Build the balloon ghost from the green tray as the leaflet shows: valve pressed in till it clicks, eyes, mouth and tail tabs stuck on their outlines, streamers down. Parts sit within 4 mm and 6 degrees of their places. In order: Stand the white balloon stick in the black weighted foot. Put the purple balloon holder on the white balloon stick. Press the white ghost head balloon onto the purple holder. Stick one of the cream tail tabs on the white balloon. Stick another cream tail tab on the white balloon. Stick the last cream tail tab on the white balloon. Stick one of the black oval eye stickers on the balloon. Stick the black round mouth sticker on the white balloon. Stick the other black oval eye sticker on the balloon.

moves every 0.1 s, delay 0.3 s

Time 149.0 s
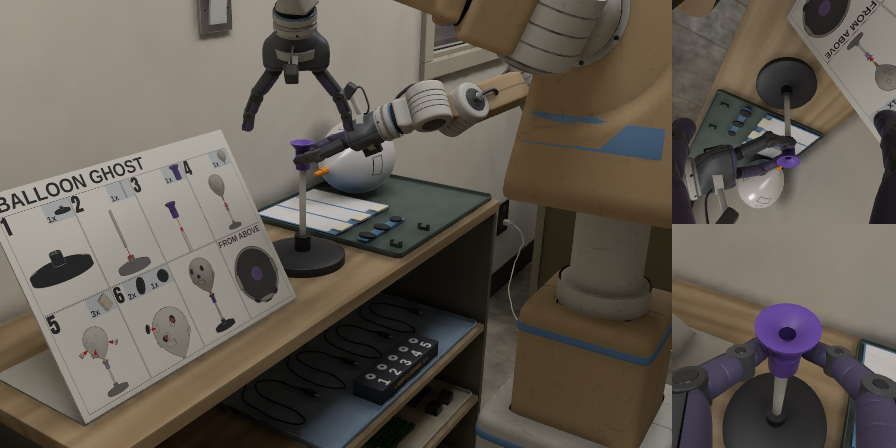C521 R488590569413543524525497597020t500483646i500519646e593561595 L488563524500594534400500500126t500575646i500426647e484493446

R502503500
hold
Rt500508497i500487495
R501500500t500509497i500485494
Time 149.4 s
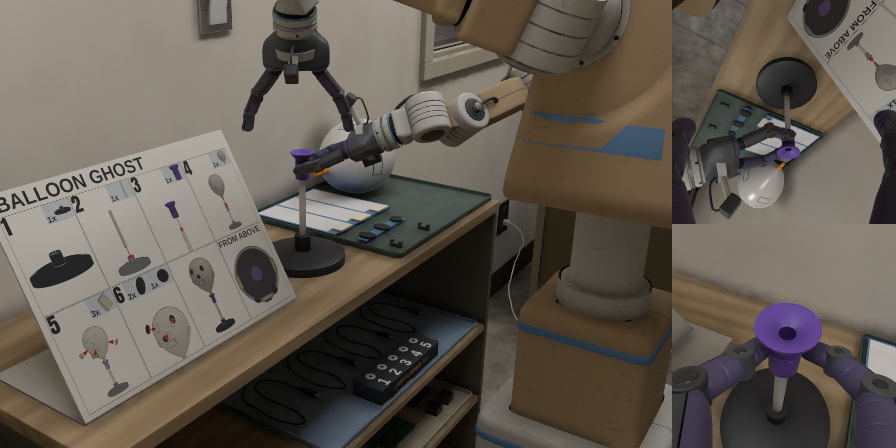C521 R488594569413542524525497597020t500483646i500519646e594562594 L488563524500594534400500500126t500575646i500426647e484493446

Rt500507498i500488496
Rt500502499i500496499
Rt500499500i500502500
Rt500497500i500504500
Rt500495500i500505500
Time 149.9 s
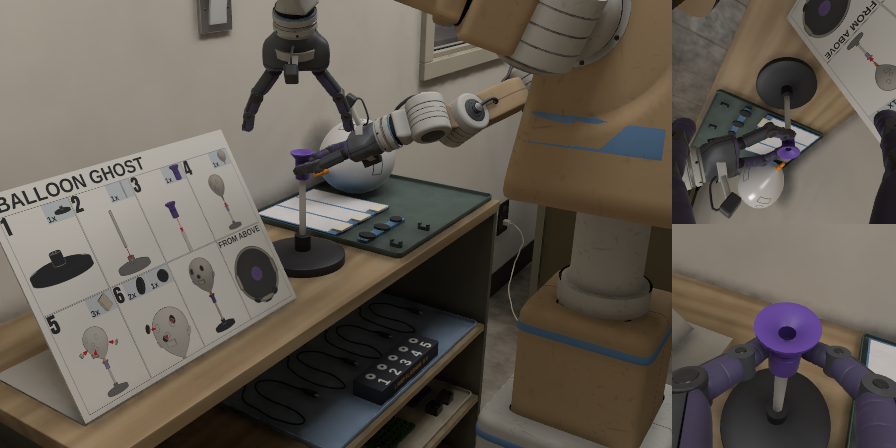C521 R488594569413542524525497597019t500483646i500519646e594562594 L488563524500594534400500500126t500575646i500426647e484493446

Rt500492500i500507500
Ri500504500
hold
hold
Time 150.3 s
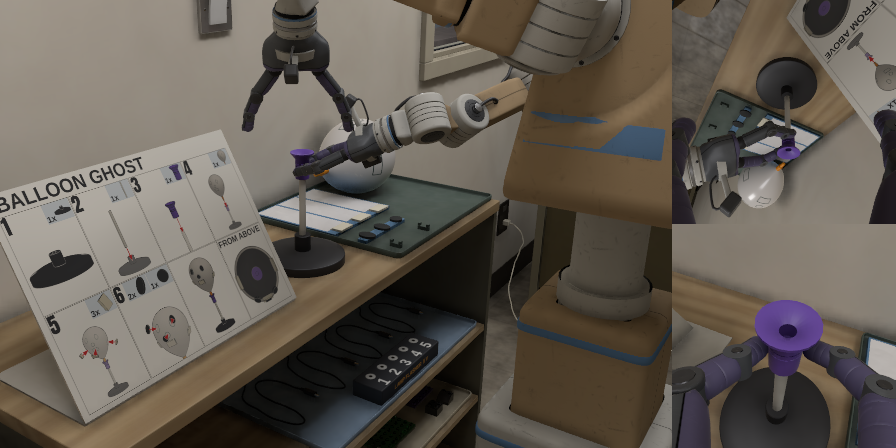C521 R488594570413543524525497597028t500478646i500523646e594562594 L488563524500594534400500500126t500575646i500426647e484493446

hold
R510497498t500502500i500499500 L499495502505500500500
R518495496i500497500e505497508 L497490505511500500500
R522494494t500507498i500489497e505495510 L495483508518501499500
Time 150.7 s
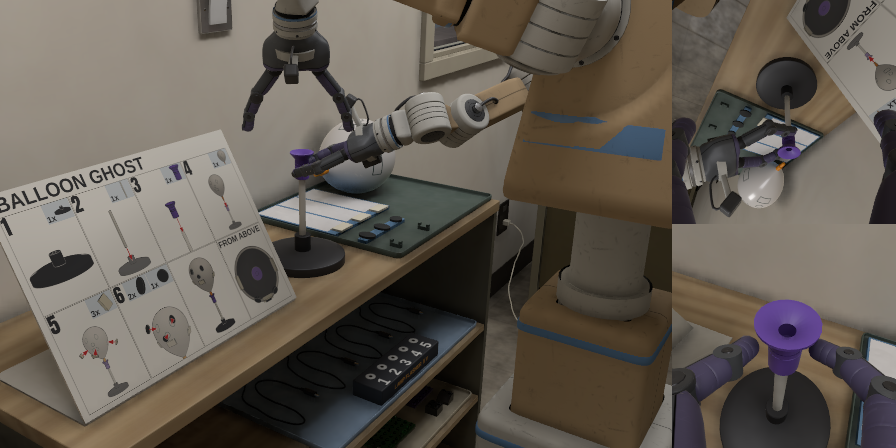C521 R488594570413543524525497597036t500473646i500526646e594562594 L488563524500594534400500500126t500575646i500426647e484493446

R522494495502499499500t500503499i500497499 L493475511524501499500
R521496500507498497500t500499501i500502501 L494467511527500499500
R519498508513496494500 L496459510529500500500
R515502520519494491500t500498501 L502454505529500500500
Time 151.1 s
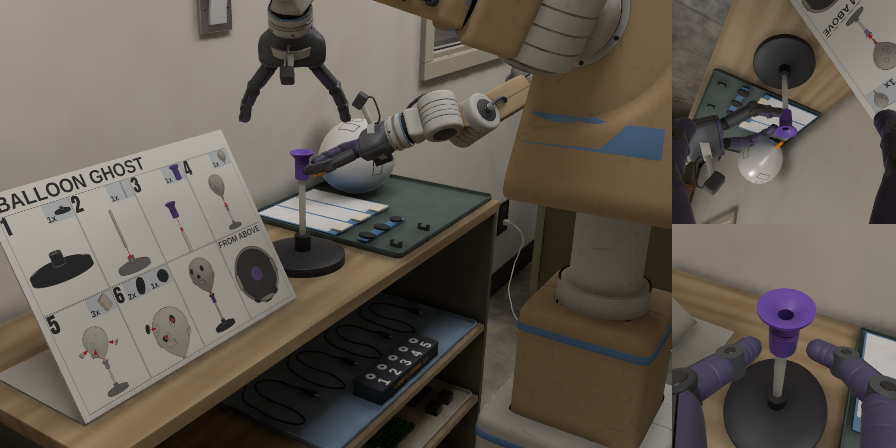C521 R496592568413543523524496597024t500479645i500519645e596560598 L485556528501583556400501501126t500575646i500426647e482498434

R511506532523493489500 L508455499527500500500
R510509543525492488500e516489518 L511465495520500501500
R510511553526492487500e519486520 L510475495514500501500
R511513557524492486500e519485519 L507487497508500500500
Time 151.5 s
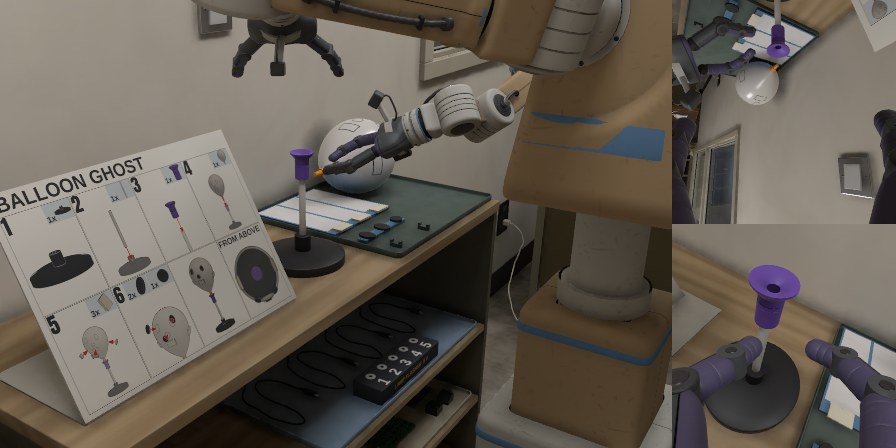C521 R502593574415546527516473595032t500476646i500524646e600556605 L484540531501558582400501501126t500575646i500426647e483505417

R512512559523492486500e519484518
R513511557523492487500e514483515
R514510556524492487500e510483512
R514508551524492486500e506485509
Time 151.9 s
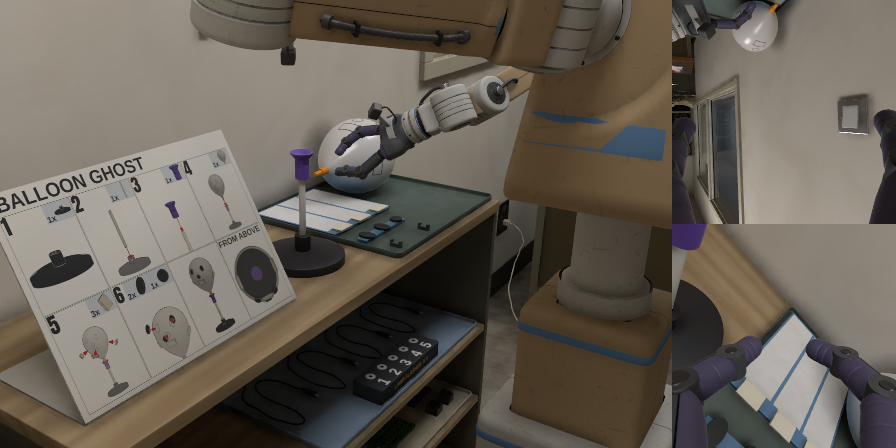C521 R506599597421550536496438579032t500476646i500524647e607549613 L487531529500542591400500500126t500575646i500426647e485508410

R512508544524493485500e500486506
R505509535524494486500
R497509526521494488500 L501498500
R490510518513497492500
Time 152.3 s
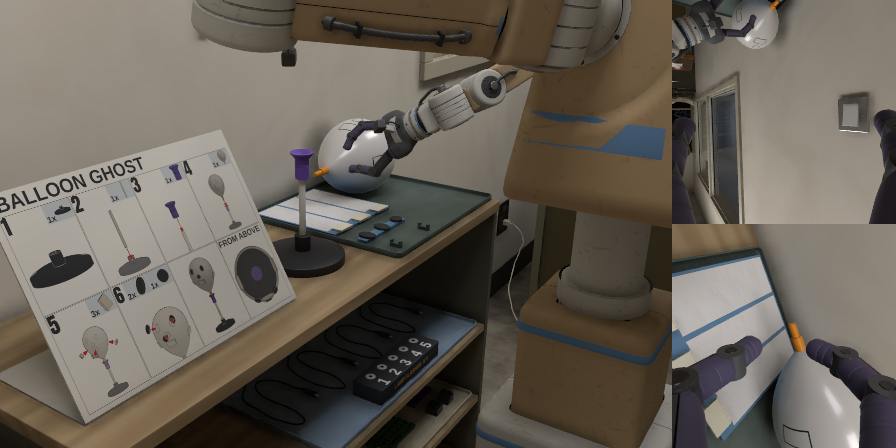C521 R512604623428552546470417546032t500476646i500524647e611542617 L487531529500542591400500500126t500575646i500426647e485508410

R487509513
R492506507
R498501501
hold
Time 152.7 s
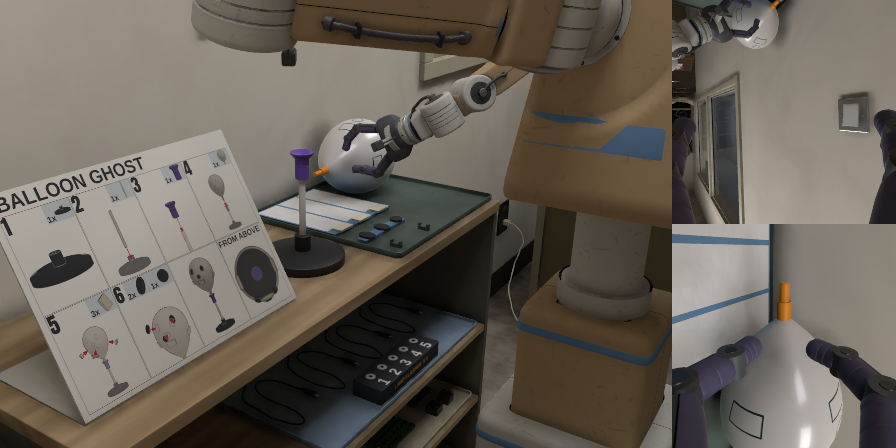C521 R509608632431550553458413527032t500476646i500524647e604542615 L487531529500542591400500500126t500575646i500426647e485508410

hold
hold
hold
hold
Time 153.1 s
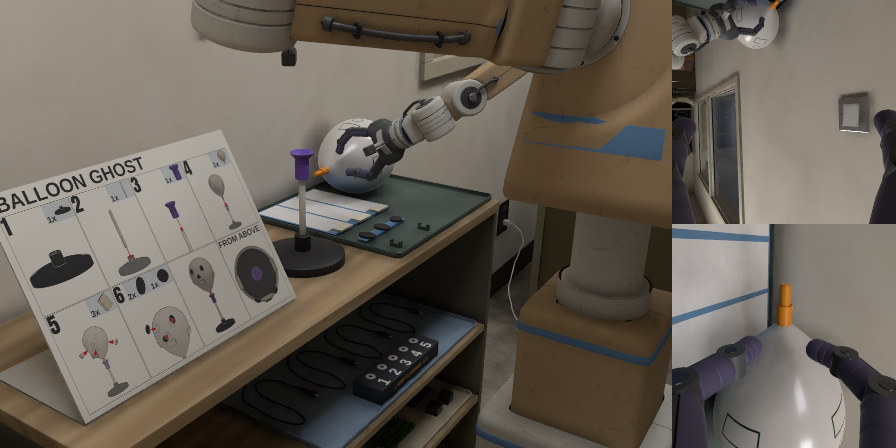C521 R507609633432550553458413527032t500476646i500524647e604543614 L487531529500542591400500500126t500575646i500426647e485508410

L502499501
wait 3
R495502504500499500500
R489507509500498501500
R486510510
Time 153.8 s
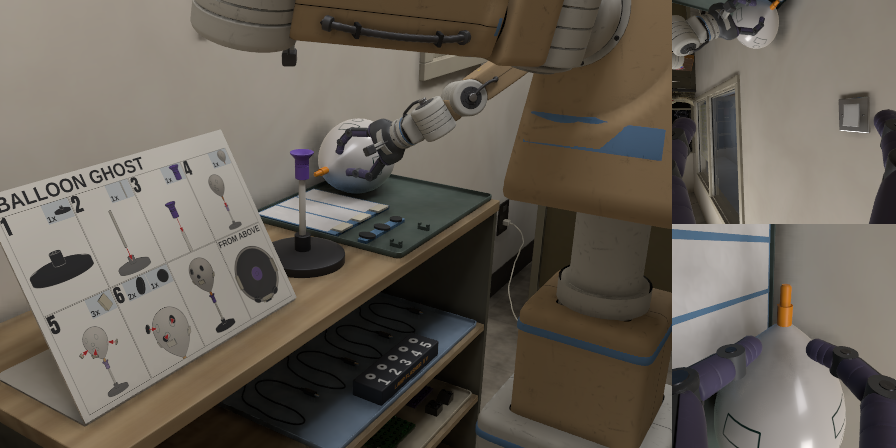C521 R507609633432550553458414527032t500476646i500524647e604543614 L487531530500542591400500500126t500575646i500426647e485508411

R486510511499499501500
R487508510e484505487
R490506508500499500500
R492504506500499500500
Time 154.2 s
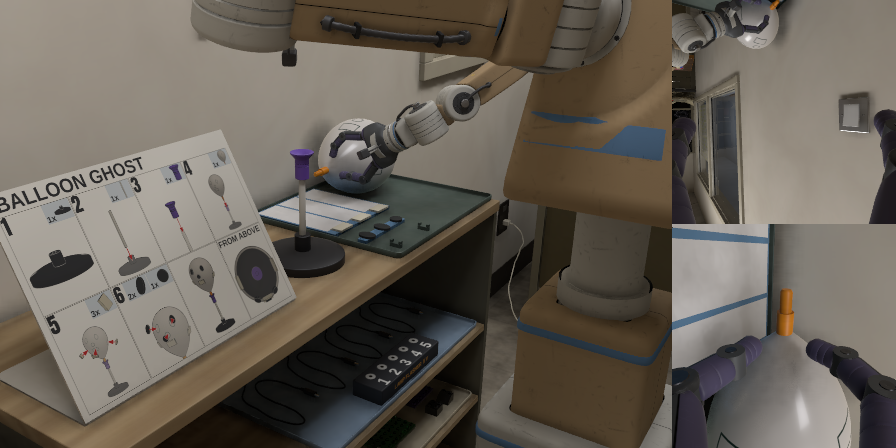C521 R502613636430550552458413526032t500476646i500524647e599546610 L487531530500542591400500500126t500575646i500426647e485508411

R494505505
R497502503
hold
hold
